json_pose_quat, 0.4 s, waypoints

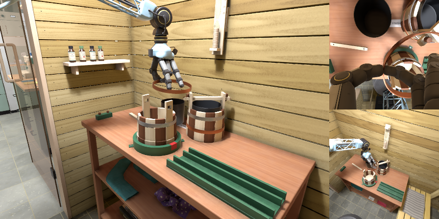R 711 -473 1026, 0 0 -100, -67 -74 0, 0, tips 0 -13 157, 30 108 170, 0 7 159, -30 94 176. Camera -203 -622 1191, 94 14 -31, 14 -99 0
{"arm": {"position": [0.711, -0.473, 1.026], "rotation": [0.001, -0.932, 0.362, 0.000], "gripper": 0.000, "thumb": [0.000, -0.013, 0.157], "index": [0.030, 0.108, 0.170], "middle": [0.000, 0.007, 0.159], "ring": [-0.030, 0.094, 0.176]}}

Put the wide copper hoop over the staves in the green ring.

{"arm": {"position": [0.672, -0.495, 1.029], "rotation": [0.000, -0.779, 0.627, 0.001], "gripper": 0.001, "thumb": [0.000, -0.001, 0.149], "index": [0.030, 0.108, 0.171], "middle": [0.000, -0.012, 0.146]}}
